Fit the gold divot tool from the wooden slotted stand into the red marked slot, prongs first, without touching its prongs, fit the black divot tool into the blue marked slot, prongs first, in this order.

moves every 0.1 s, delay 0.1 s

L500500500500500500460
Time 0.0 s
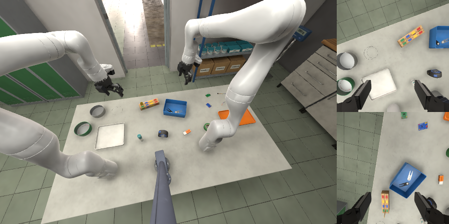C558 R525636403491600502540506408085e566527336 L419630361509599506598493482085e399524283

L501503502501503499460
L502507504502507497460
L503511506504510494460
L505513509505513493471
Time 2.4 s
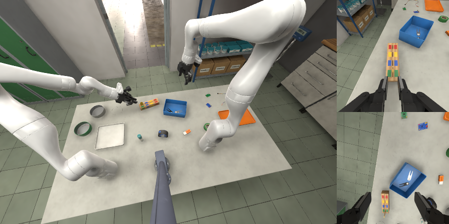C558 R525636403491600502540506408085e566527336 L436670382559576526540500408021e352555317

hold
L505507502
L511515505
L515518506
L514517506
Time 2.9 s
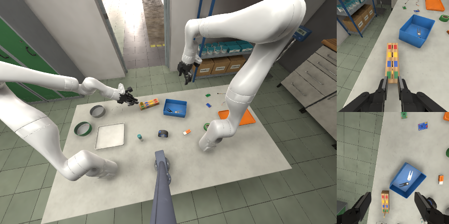C558 R525636403491600502540506408085e566527336 L438673383559576526540500408021e352557321

L513516505
L510514505
L506507503
hold
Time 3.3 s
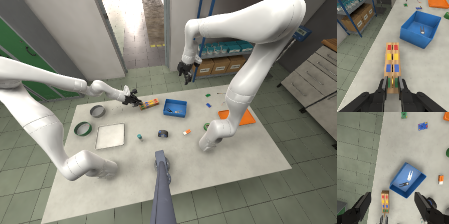C558 R525636403491600502540506408085e566527336 L444680386559576526540500408021e355562329

L500500500
hold
L500500500500500500479
hold
hold
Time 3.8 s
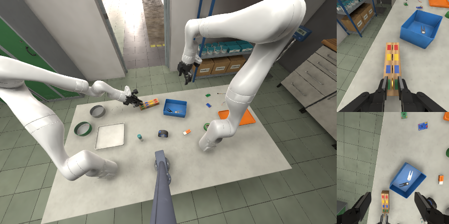C558 R525636403491600502540506408085e566527336 L444681386559576526540500408021e355563330

hold
hold
hold
L500499500
L500491500
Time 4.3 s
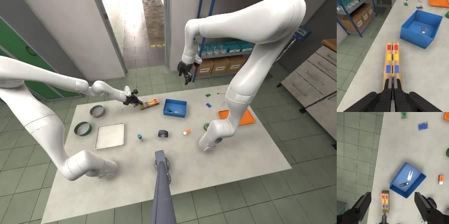C558 R525636403491600502540506408085e566527336 L444681386559576526540500408001e355563330

L500481500
L502475501
L507476503
L518484508
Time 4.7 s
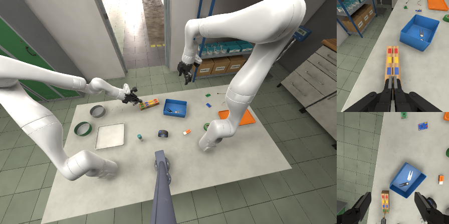C558 R525636403491600502540506408085e566527336 L444674386559576526540500408001e357557326

L530493513
L537499516
L538500516
L537500515
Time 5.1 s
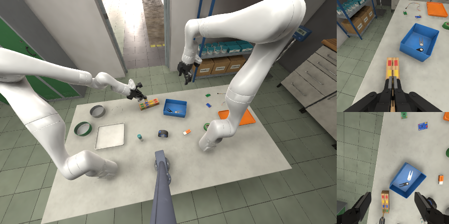C558 R525636403491600502540506408085e566527336 L456669391559576525540500408001e367555330

L535501515
L525507511
L513512506
L505509503
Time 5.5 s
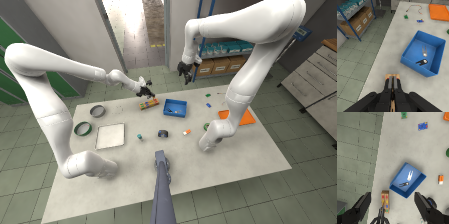C558 R525636403491600502540506408085e566527336 L470671397559577525540500408001e380556338

R500500500 L502503500
hold
hold
hold
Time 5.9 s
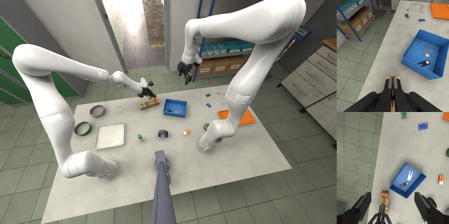C558 R525636403491600502540506408085e566527336 L472673398559576526540500408001e381558340

hold
L499502500
L500505500
L500506500
L500505500
hold
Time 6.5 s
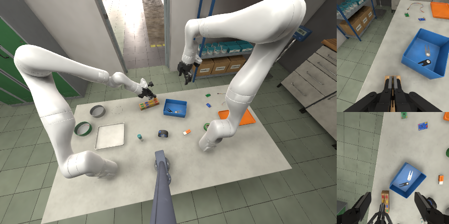C558 R525636403491600502540506408085e566527336 L472675398559576526540500408001e380559341

L500501500
hold
hold
L500506500
L500512500
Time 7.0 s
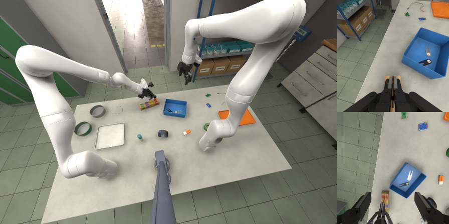C558 R525636403491600502540506408085e566527336 L472676398559576526540500408001e380560341

L500515500
L500511500
L500506500
L500502500
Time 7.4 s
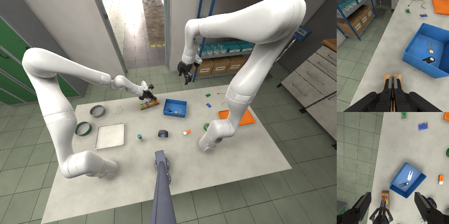C558 R525636403491600502540506408085e566527336 L472681398559576526540500408001e379564344

hold
hold
L499502500500500500510
L499502500500500500509
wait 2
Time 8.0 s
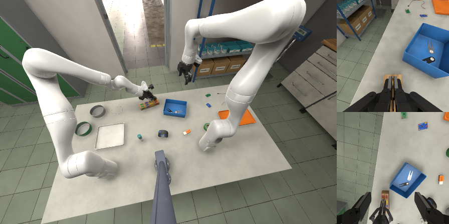C558 R525636403491600502540506408085e566527336 L471681398559576526540500408011e379564345

L501499500
hold
hold
hold
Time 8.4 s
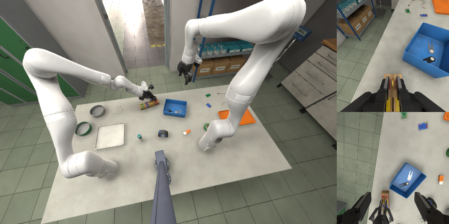C558 R525636403491600502540506408085e566527336 L472681398559576526540500408015e379564345

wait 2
L499486499500500500513
L498472498
L500465498501503503500
L505471494501507506500e525469478
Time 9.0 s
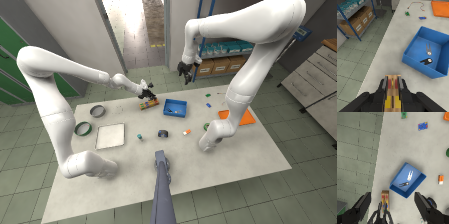C558 R525636403491600502540506408085e566527336 L471675398559576526540500408027e379560341

L513480491503512509500e535474484
L517494488504515512500
L520500487504517513500
L520500488504518513500
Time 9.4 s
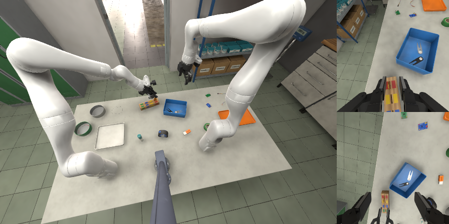C558 R525636403491600502540506408085e566527336 L476667394553582520524508403028e393549334

L520500487503520513500
L521500486502520513500
L520501486502520512500
L521501486501521512500
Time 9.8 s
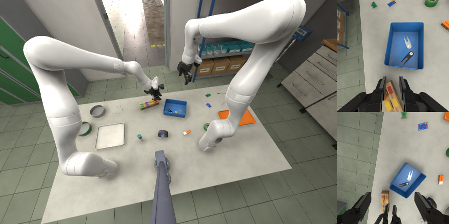C558 R525636403491600502540506408085e566527336 L484667388541591510493515401028e408547333

L521501486500522512500
L523500486499523511500
L522501486498524510500
L522503485497524509500
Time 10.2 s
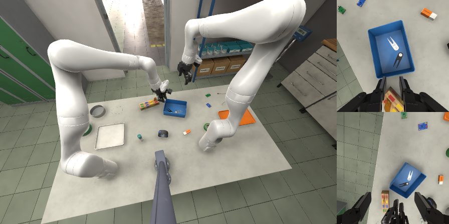C558 R525636403491600502540506408085e566527336 L494666382527596500458511410028e421551336

L521509486497521508500
L517519489497517507500
L510524493498511504500
L504522498
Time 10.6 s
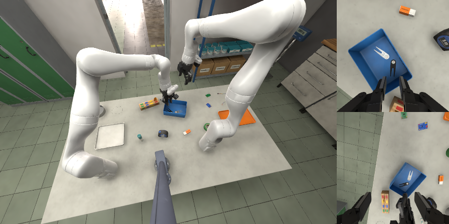C558 R525636403491600502540506408085e566527336 L502670376513599489431501427028e434560341

L501514500
hold
hold
hold
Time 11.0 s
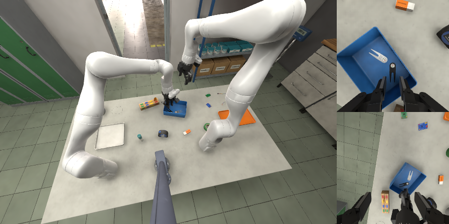C558 R525636403491600502540506408085e566527336 L503677376512599488429500430028e437564344

R501488500
R502474499 L500501500
R503462500 L500510501500501500500
R504458499 L500521501
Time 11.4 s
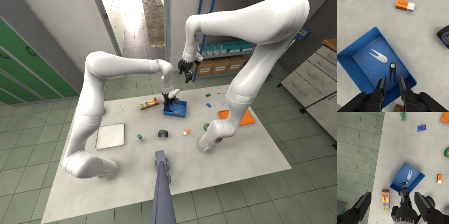C558 R525630402491600503540506408085e566526334 L503677376512599488429500430028e436564344

R504454499 L500529500
R503453499 L501527500500501500500
R504457499 L500524500
R504462499 L500520500
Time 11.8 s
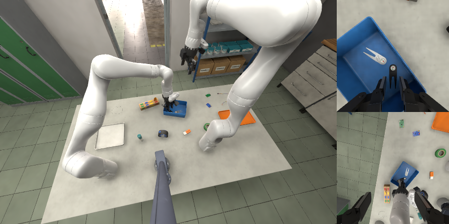C558 R527611402491600503540506408085e567525328 L503687376511599488428500431028e438570347

R503471499 L501514500
R502479500 L500509500
R501489500 L500505500
hold
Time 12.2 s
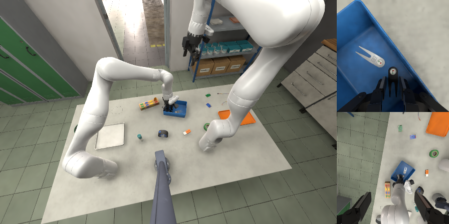C558 R528597402491600503540507408085e567525327 L504694376511599488427500431028e440573349

hold
hold
L500500500500500500472
hold
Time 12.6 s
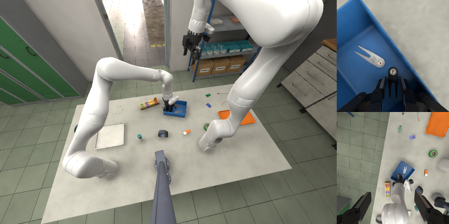C558 R528596402491600502540506408085e567525328 L503695376511599488428500431028e440573349

hold
hold
hold
hold
R501490500
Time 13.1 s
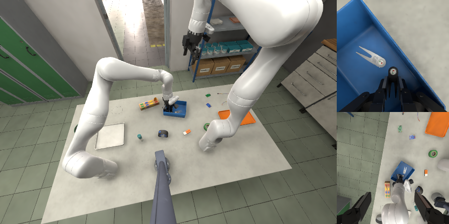C558 R528596402491600502540506408085e567525328 L504695376511599488428500431020e440573349

R501482500
R501486499
hold
hold
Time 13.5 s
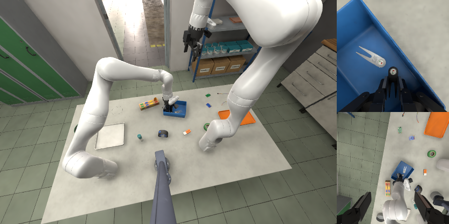C558 R529591401491600503540506408085e567525328 L504695376511599488428500431020e439573349

hold
hold
R500500500500500500460 L500494500
R500500500500500500460 L501487501
R500500500500500500460 L503481502
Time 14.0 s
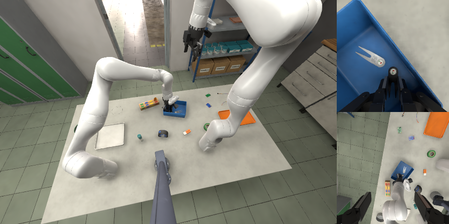C558 R529591401491600502540506408085e567525328 L503693376511599488428500431020e439573349

R499501500500501501460 L503480500
R496506499500506504460 L503478499
R494511497501512508471 L502475501
R490517496500517512500 L500473502
